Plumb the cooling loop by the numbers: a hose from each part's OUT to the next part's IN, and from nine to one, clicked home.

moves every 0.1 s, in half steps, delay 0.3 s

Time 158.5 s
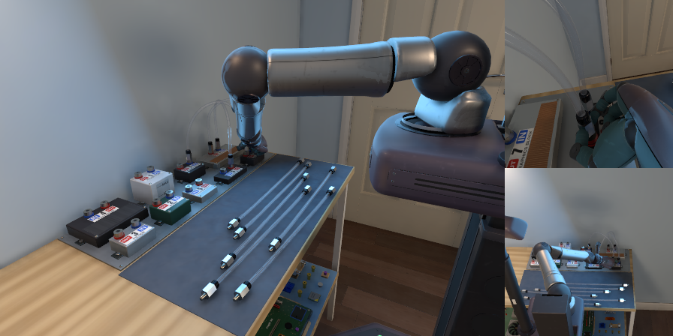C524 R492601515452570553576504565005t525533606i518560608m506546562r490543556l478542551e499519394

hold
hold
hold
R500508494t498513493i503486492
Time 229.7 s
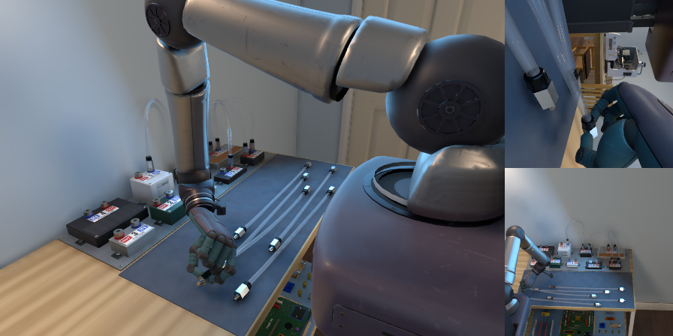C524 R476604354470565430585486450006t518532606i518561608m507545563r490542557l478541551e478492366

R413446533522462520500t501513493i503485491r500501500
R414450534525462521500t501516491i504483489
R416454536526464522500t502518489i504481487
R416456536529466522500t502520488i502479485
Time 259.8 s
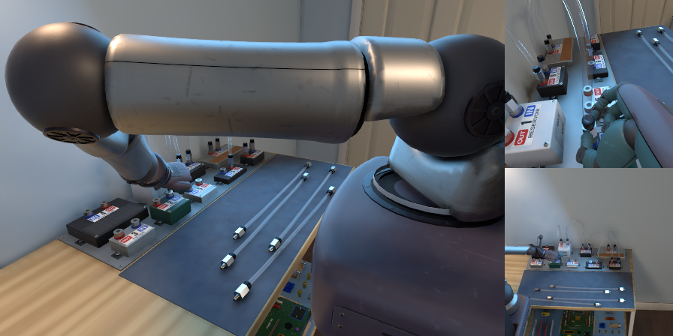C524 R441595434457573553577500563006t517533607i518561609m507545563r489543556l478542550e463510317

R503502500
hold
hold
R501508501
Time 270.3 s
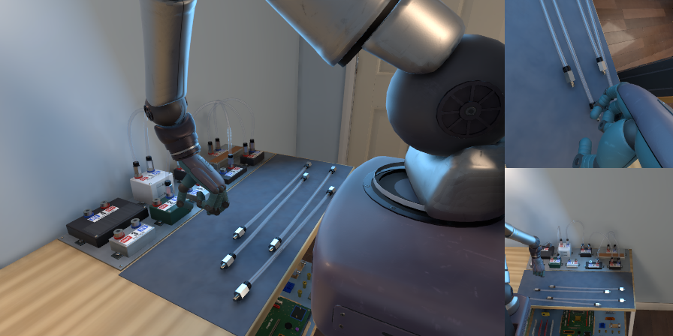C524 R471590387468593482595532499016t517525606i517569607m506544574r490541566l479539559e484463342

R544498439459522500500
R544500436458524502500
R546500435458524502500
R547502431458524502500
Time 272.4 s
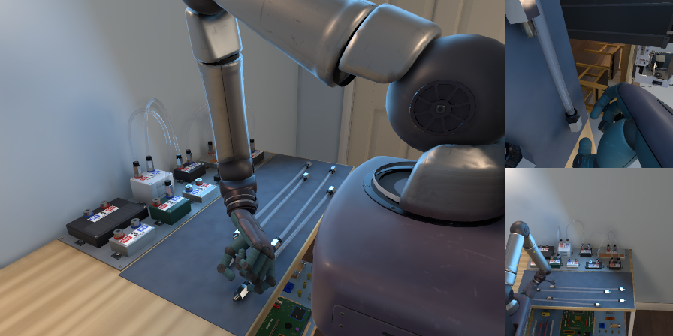C524 R492608352454566441584512448016t517525606i517569607m506544574r490541566l479539559e486483373

hold
hold
hold
R500498500
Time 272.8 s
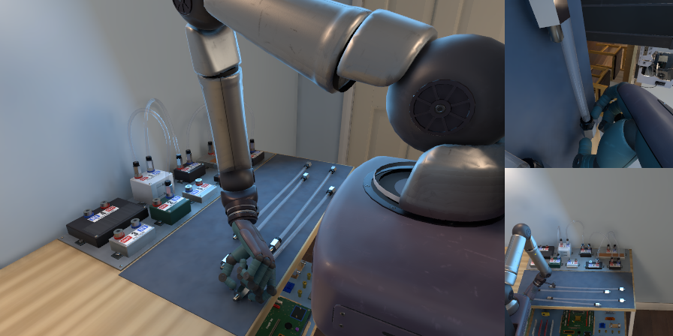C524 R492612352454567441584512448016t517525606i517569607m506544574r490541566l479539559e486487374

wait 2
R500502500t500505500i500495500
R500504500
R500504500497500500500
R500502500t500502500i500495500
hold
Rt500502500i501495500
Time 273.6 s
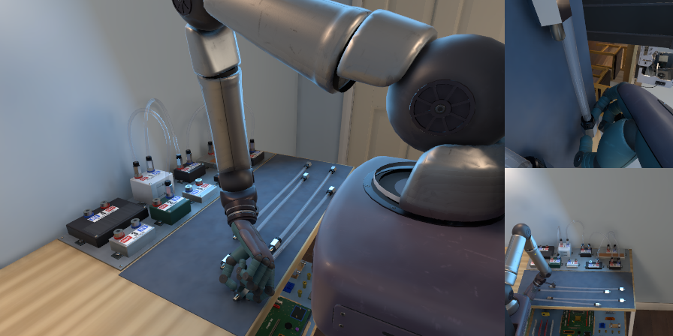C524 R492613352454567441584512448010t517529606i517565608m506544574r490541566l479539559e486487374

Rt500502499i501496498r500500499
Rt502513493i503487492m500500498r500500497l500500498
Rt503522487i505479485m500500497
R501498499t502519489i503482489m500500497r500500497l501500497
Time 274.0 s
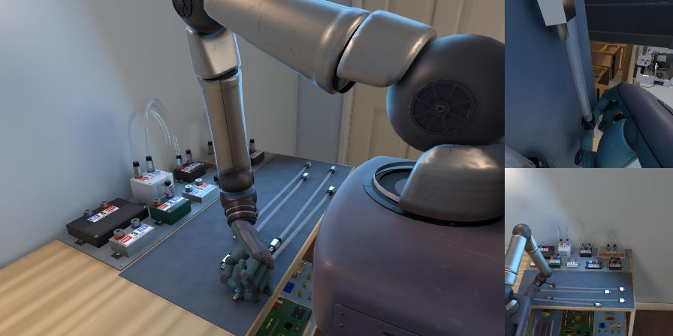C524 R492613353454566441584512447008t517530607i518562608m506544574r490541566l479539559e486488375

R501490499m500500497r500500497
R501478499t501515491i503486492m500500497l501501498
R503462500t500510494i501490495m500500497r499500497l500500498
R503454500t500509495i501491496m500500497l500500498
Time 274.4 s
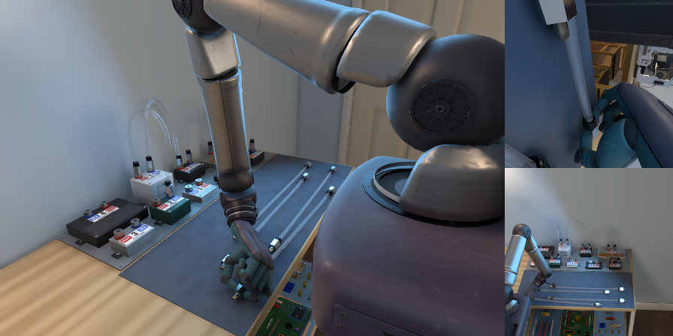C524 R491613352454566441584512447006t519532606i519561607m506544571r490541563l479540557e485488375

R501464499m500500497r500500497l500500498
R501480499i501491495m500500497r500501497l500501498
Rt500513494i501487495m500500497l500501498
hold
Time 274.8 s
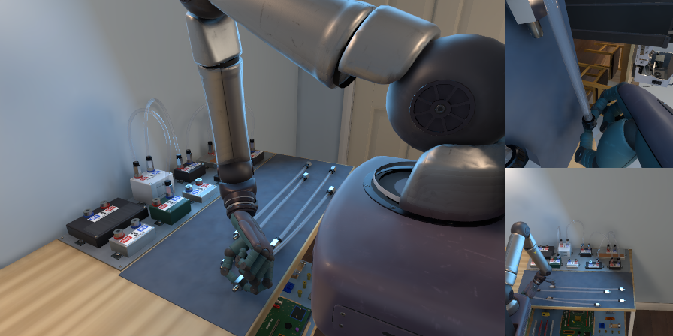C524 R492607353454566441584512447005t519532606i519561607m506544567r490540560l479540554e487483373

Rm500501498r500501499l500501499
hold
R499494499
R477470497t501513492i502488493r500501499l500500499
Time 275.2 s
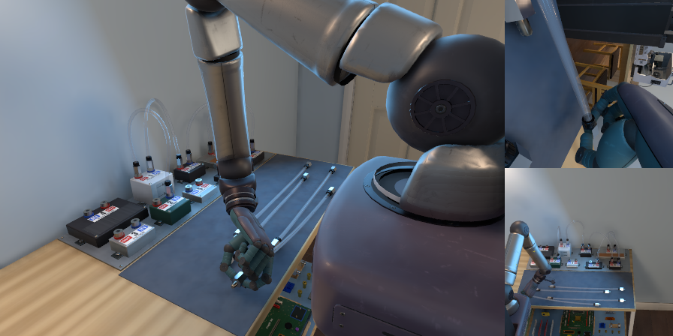C524 R491606353454566441584512447005t518532607i518560608m506544563r490541557l478541552e487481372

R453444494501500501500
R422426491507498502500
R401422489511496503500
R389426487524492505500t501516491i503485491
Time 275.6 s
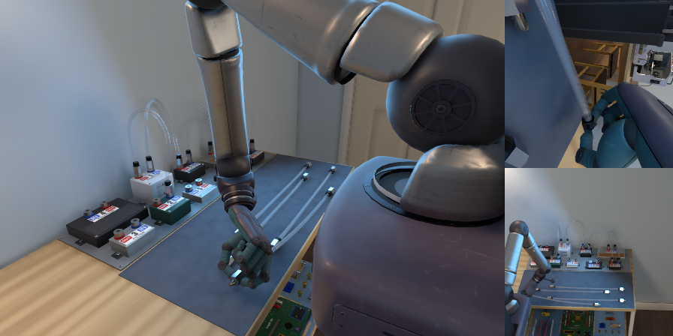C524 R490603352454566441584512447006t518532607i518560608m506545563r490542556l478542551e487480372

R384432488532488508500t502518489i504483489
R387438488542486510500t502521487i504481487
R389442490545486510500t502523485i502479485
R391446493545486510500t503525483i505477483
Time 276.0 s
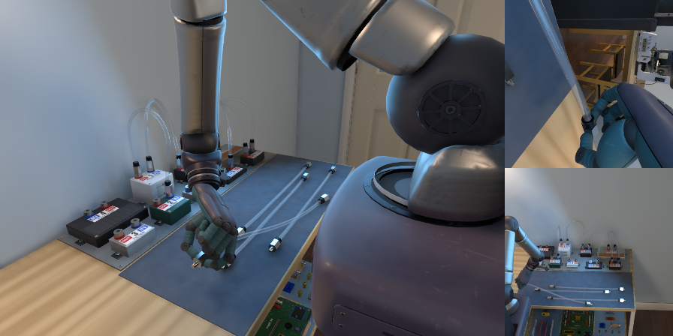C524 R473591351454570445586518451006t518532607i520560608m506545563r490543556l478542551e488468360

R393450494544486508500t503527481i506476482
R393452497544486508500
R394454498545484507500
R395456500545484507500
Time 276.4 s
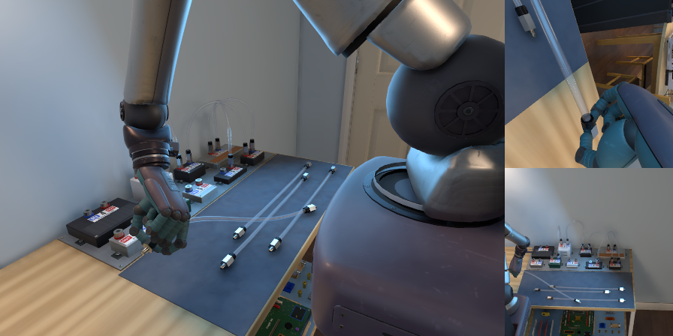C524 R454582350455580461588533466006t518532607i518560608m506545563r490543556l478542551e489458343

R397458501545484504500
R394460504545484504500
R395462508545484504500
R395464511545482504500
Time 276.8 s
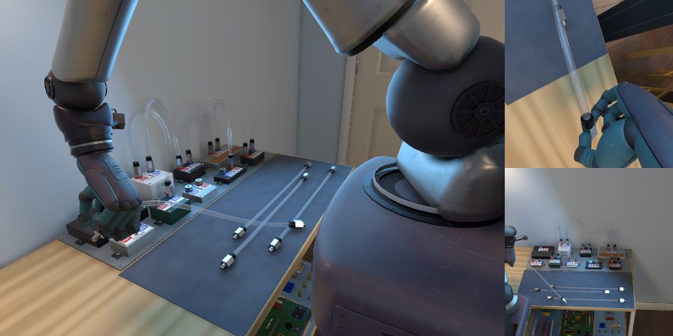C524 R435574350454586478589543484005t520532607i518560608m506545563r490543556l478542551e488456330

R395466517544482503500
R395470522545482501500
R394472531544482500500
R397476542544480500500
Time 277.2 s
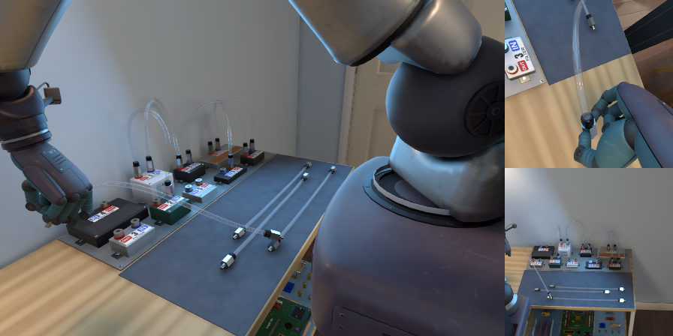C524 R416568352454589497589546505005t520532607i518560608m506545563r490543556l478542551e484461319

R402482554544478500500
R414494573544478500500
R434504590544478500500
R466518609542478498500
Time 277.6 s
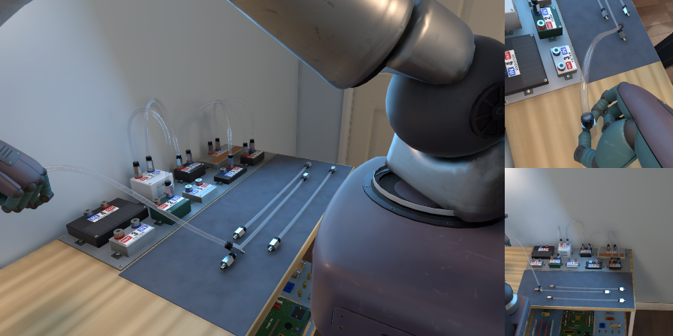C524 R398564359454588515587541527005t520532607i518560608m506545563r490543556l478542551e476472313

R497528619541476500500
R525538625540474498500
R542542623538474497500
R555548619537474495500
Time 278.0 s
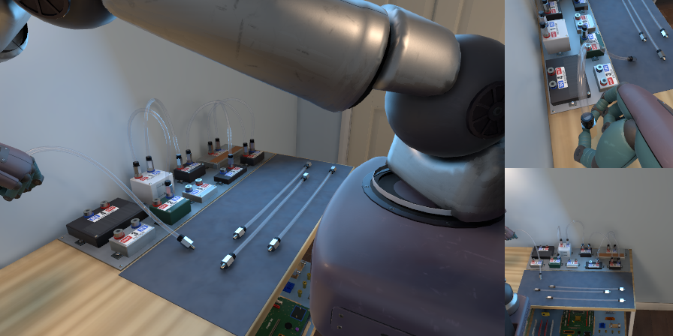C524 R387565374452582530583531547005t520532607i518560608m506545563r490543556l478542551e469487314

R560552616535474497500t500526480
R563560614531474498500
R563566611528476498500
R558572602526478498500
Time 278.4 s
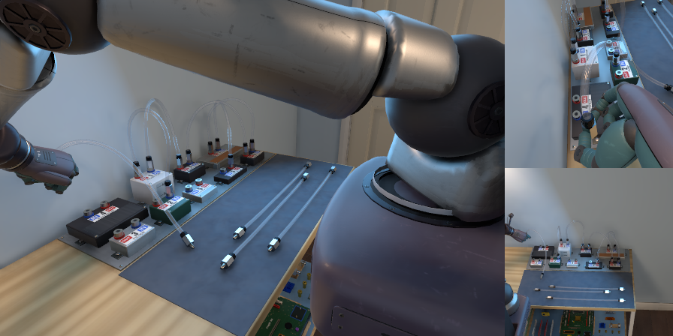C524 R392572395448576540574517565005t520532607i518560608m506545563r490543556l478542551e467491313

R550576593523480498500
R533574570516486499500
R518564551
R509542527503498500500
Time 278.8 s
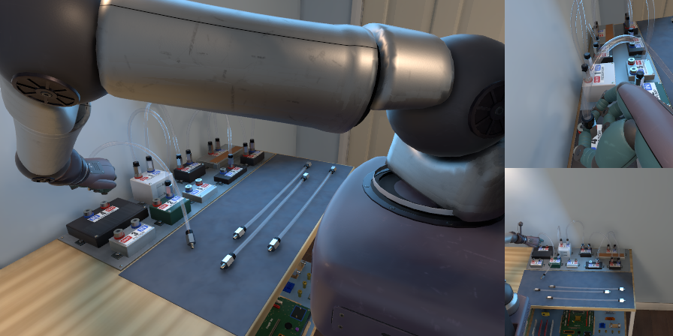C524 R401583414443569544564504577005t520532607i518560608m506545563r490543556l478542551e465501312

Rt499523484i505478486r499501499
Rt498519487i504482489m500501498r499501498l500501499
R503498500t497514490i503486492
Rt497513491i502487493m500501499
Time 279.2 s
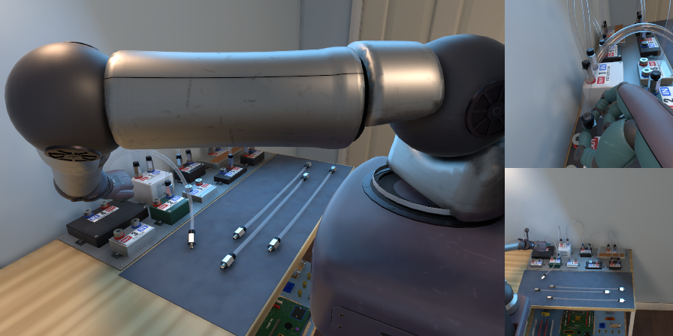C524 R404594422441567545560500580005t520532607i518560608m506545563r490543556l478542551e463514315

Ri502487493m500500501r500500501
hold
Rt501511493i503486492l501499501
R501498501
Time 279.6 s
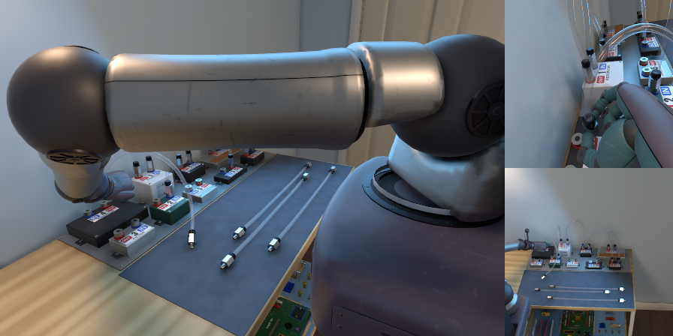C524 R404594422441567545560500580006t516533607i518561609m506546561r489543554l477543550e463515315

R494502508499500496500
R483506516497500491500
R474508525496500487500
R471510525498500486500
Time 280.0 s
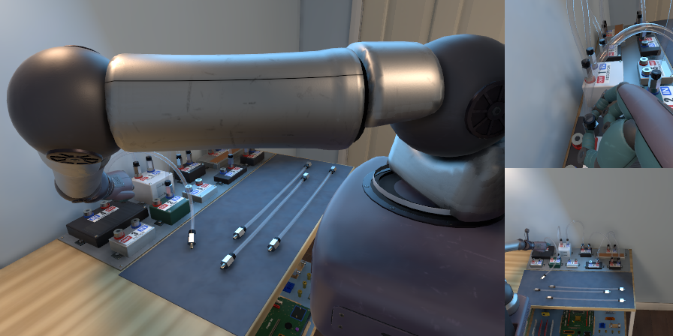C524 R404594422441567545560500580006t516533606i518561609m506546562r490543556l478542550e463514315

R477510519497500489500
R487510512
R494506505
hold
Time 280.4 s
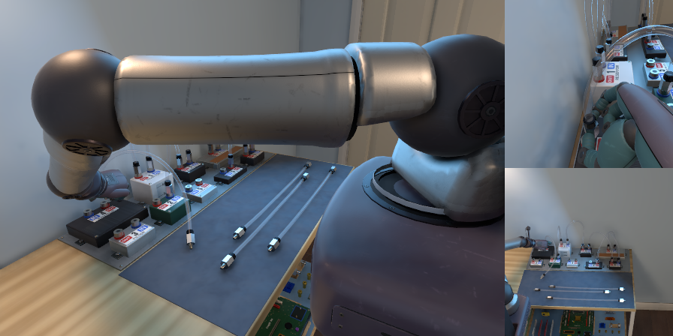C524 R399596426447572544561497580006t516533606i518561609m506546562r490543556l478542550e463515323

R501500501
hold
Rt502512493
hold
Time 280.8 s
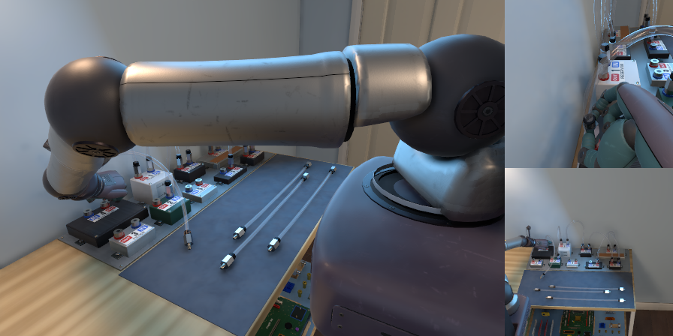C524 R398597426448573543560496580006t516533606i518561609m506546562r490543556l478542550e463517326

R504498499
R503500497
R503506497
R501512499
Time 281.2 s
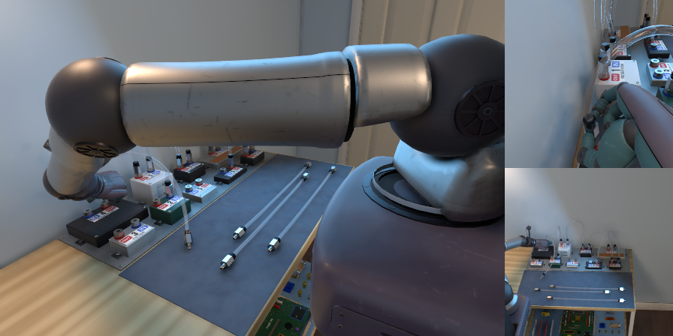C524 R398597427448573543560496580006t516533606i518561609m506546562r490543556l478542550e463517327

R503512500
hold
hold
R504508502t502514492i503484490
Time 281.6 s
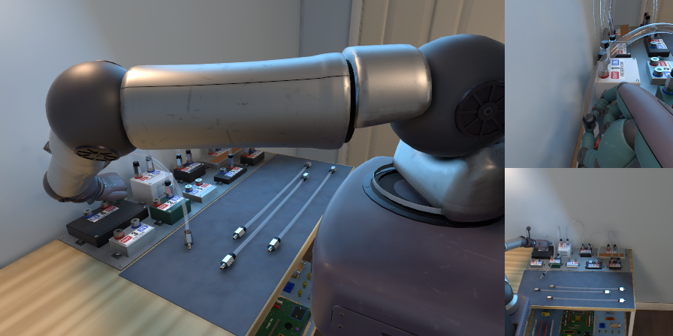C524 R398599426448573543560496580006t516533606i518561609m506546562r490543556l478542550e463518326

R504512502t503517490i504482488
R503516500t503520488i504480486
R501518501t502522486i505478485
R500516500t501525484i505476484
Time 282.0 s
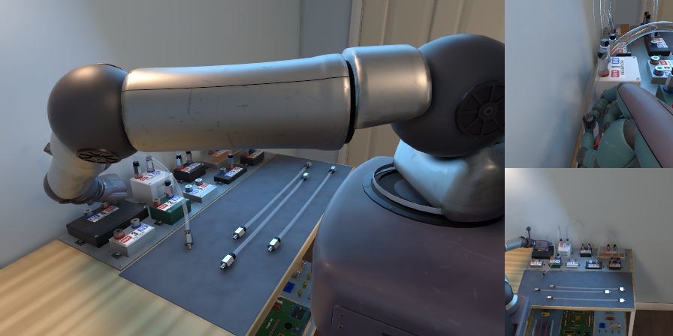C524 R398599426448573543560496580006t517532606i518561608m506546562r490543556l478542550e463519326

Rt501526483i505476483
hold
hold
hold
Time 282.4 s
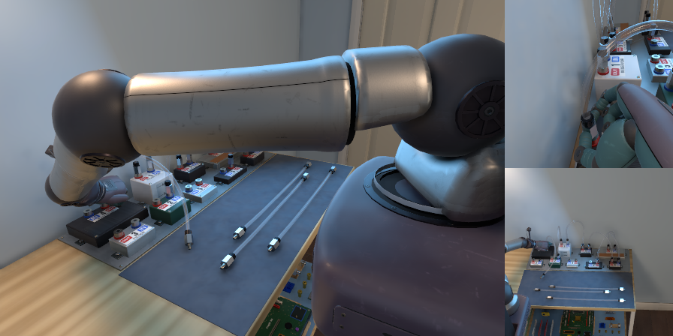C524 R398601426448573544560496580006t520532606i518561608m506546562r490543556l478542550e463521327

hold
R503514500
R503516500
hold
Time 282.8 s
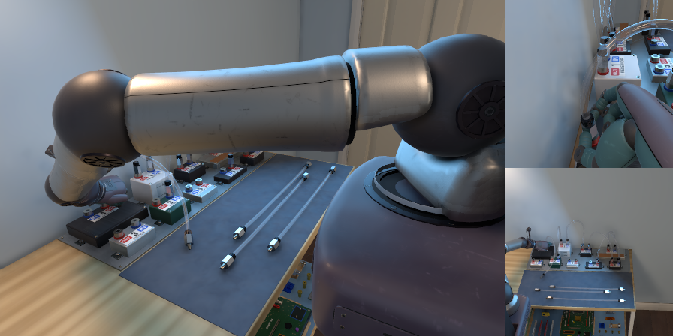C524 R398601426448573544560496580006t520532607i519561608m506546562r490543556l478542550e463521327

R504516499
hold
hold
hold
hold
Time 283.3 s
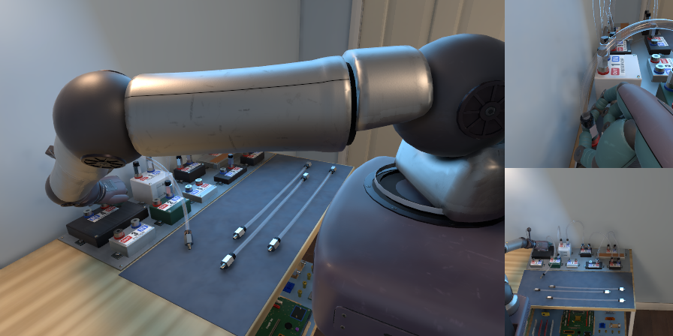C524 R398601426448573544560496580006t520532607i519561608m506546562r490543556l478542550e463521327

R504508499t499514492i502486493
R504500499t500501500i500499500
R504498499t500498500i500502500
R504496499499500499500t500495501i500504500
R503480500494502497500t499494500i500506500m500499503r500499502l500499501
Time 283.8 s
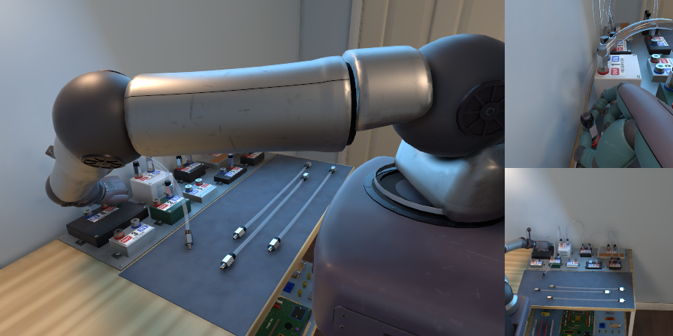C524 R398601426448573543560496580006t520532607i519561608m506546562r490543556l478542550e463521327

R500462503487504493500t498496500i499505500m500498507r501496504l501498505
R500448506483504491500t498499499i499503500m500499508r500499505l500499504
R501448504482504490500m500499507r500499503l501498504
R501462504t499501500m500500505r500501504l501499504
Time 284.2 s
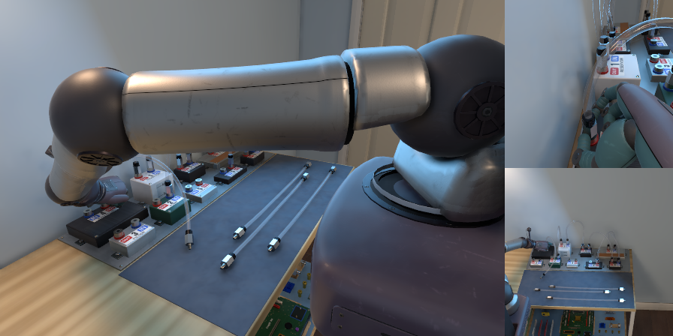C524 R398601426449574543560496580012t520528607i519565608m506545563r490543556l478541551e463519327

Rt499500500m500500504l501499504
Rr500501503l500501503
R503498500r500500502l500500502
hold
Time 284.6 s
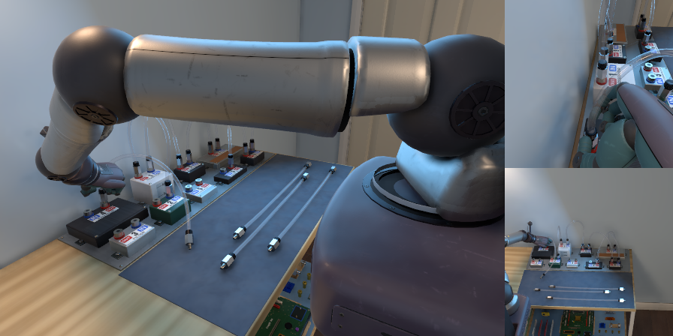C524 R398593427454581537562500578014t518527606i518567608m506543572r490541561l479539556e464509332

Rt500505500i500495500r500499502
R504498502
R506498500i500495500r500499501
Ri501495500
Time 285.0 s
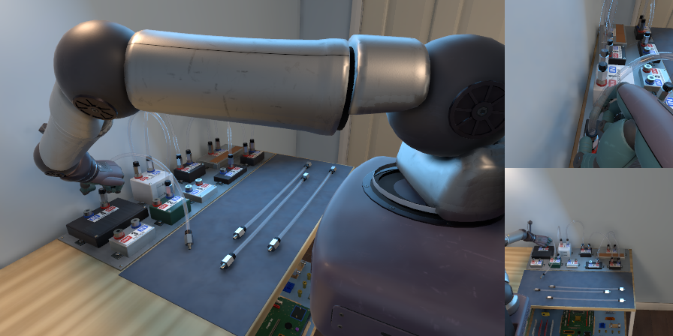C524 R398592427454581536562500578014t517527606i518568608m506544574r490541565l479539559e464509333

R504496502t500501500i501495500
Rt500501500i501495500
R501498501t500503500i500495500
R501500499t500503500i500495500
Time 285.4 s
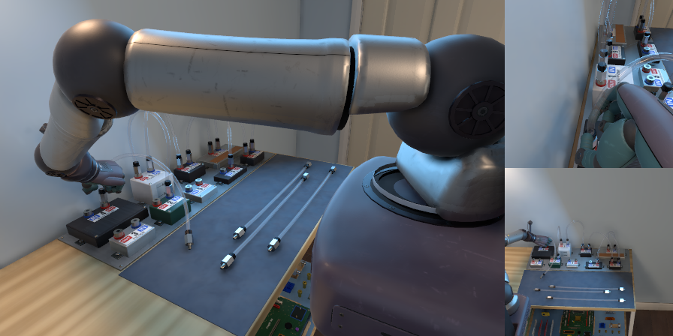C524 R398592427454581537562500578006t517532606i518562608m506544574r490540566l479539560e464509332

R499504496t500504500i500495500
R499510496i500499499
R499516499t501505497i502494496
R501522499t502515491i504484490m500500497r500500497l501501498
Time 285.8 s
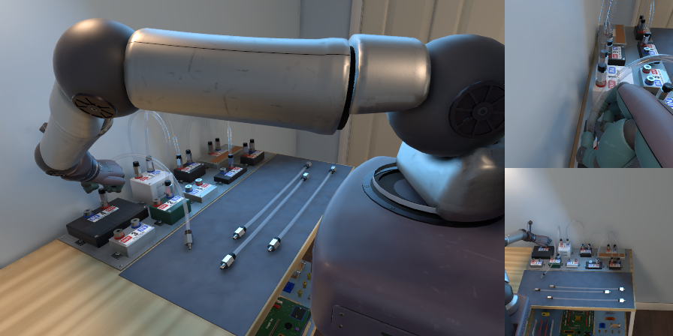C524 R398592427454581537562500578002t517533607i518557609m506544574r490540566l479539560e464509332

R503524500t503523485i505476483
R501526499t503524484i505476482m500500497r500500497l501500497
R501530499t503524486i506476484m500500497r500500497l500500497
R501534499i505476485m500500497r500500497
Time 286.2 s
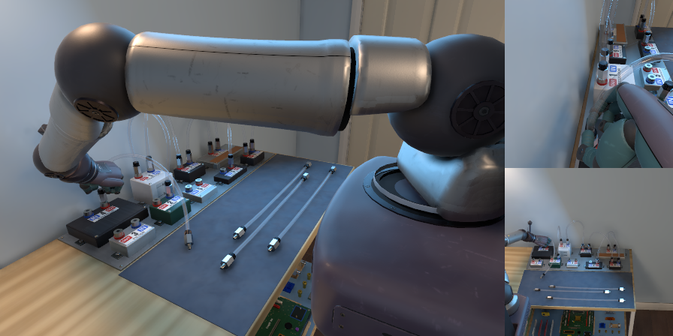C524 R398593426454581537562500578000t518535605i519556607m506544573r490540565l479539559e464510333

R501536499m500500497r500500497l500500498
R501536499i505476486m500500497r500500497l501501498
Rt502522488m500500497l501501498
Rm500500497r500501497l500501498
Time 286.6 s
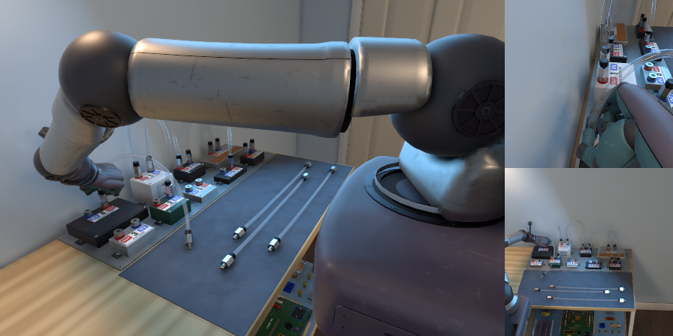C524 R397594427454581537562500578000t519537603i519556605m506544569r490540561l479539555e464512333

Rm500500497l500500498
Rm500501498l500501498
Rm500501498r499501499l500501499
R503520497
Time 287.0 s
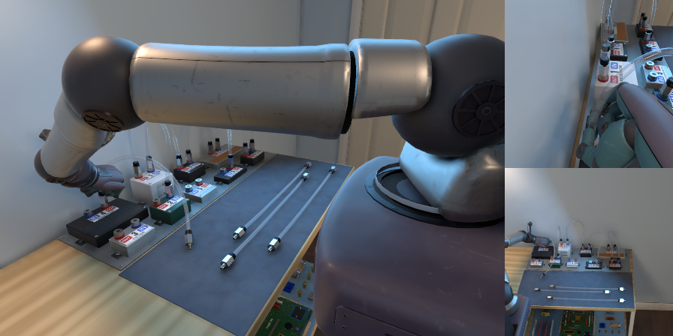C524 R397595427454581537562500578000t519537602i519556605m506544565r491541558l479541553e464513334

R503512497r499502499
R504504496
R504498496
R504492496
R504488499t503523486i505476484
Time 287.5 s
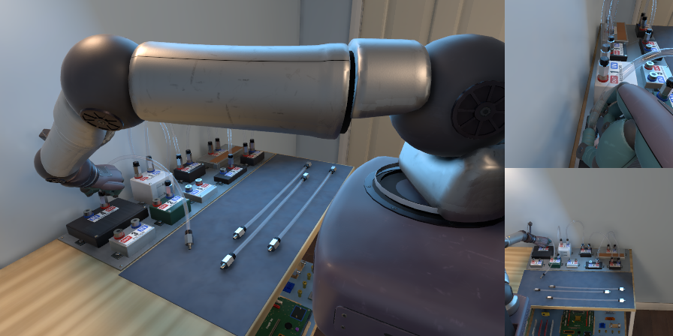C524 R397595427454581537562500578000t519536603i519556605m506545563r490542556l478541551e464512334

R504488499500500500500
Rt503524484i506475482
hold
R501494499t503525483i506475481
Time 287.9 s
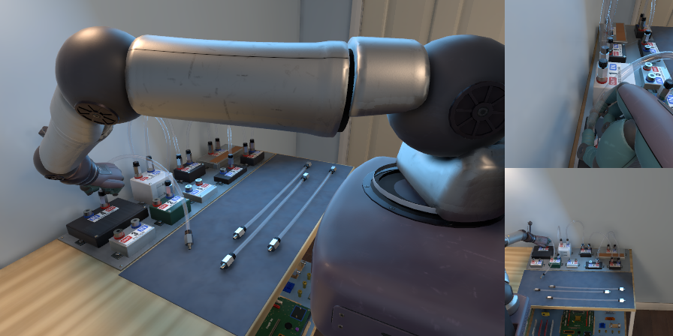C524 R398594426454581536562500578000t518536605i519556607m506545563r490543556l478542551e464510333

hold
R503498500
Ri506474480
hold
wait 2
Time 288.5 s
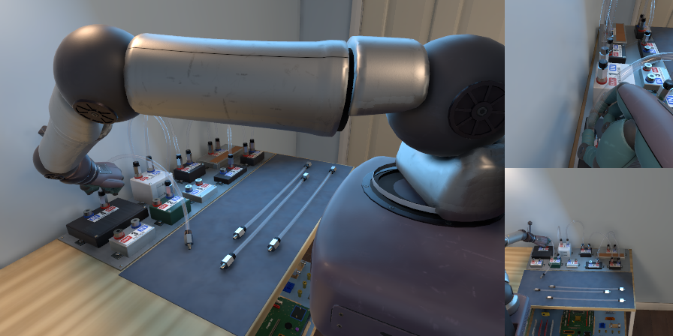C524 R398593426454581537562500578000t518536606i519556608m506545563r490543556l478542551e464510332

Rt503520487i505480485m500500502r500500501l500500501
Rt501506497i501495495m500499506r500499504l501498503
Rt499492500i499509499m500497509r500498509l501498505
Rt499489501i498512500m500499509r500498507l500499504
Rt500488501i499512500l500499502
Rt500494501i499506501m500500502r500500502l500500502
Rm500501501r500500502
